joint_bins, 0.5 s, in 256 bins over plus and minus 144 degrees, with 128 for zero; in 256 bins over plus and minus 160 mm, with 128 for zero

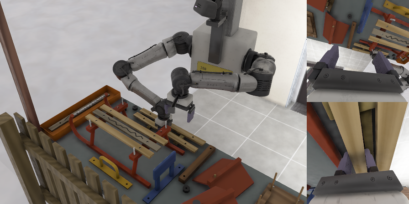R joints 67 43 -107 123 -123 73 7, 349 -166 29, 0 0 -100, -99 17 0, 36. L joints 110 16 -95 70 108 -97 54, 599 63 436, 0 0 -100, 0 -100 0, 94. Torso joints 338. Base. Camera 1506 543 1298, -65 -44 -62, -55 84 -2

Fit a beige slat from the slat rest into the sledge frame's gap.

129 128 128 129 129 129 128 65 128 128 128 128 128 128 128 255 128 128 128 128
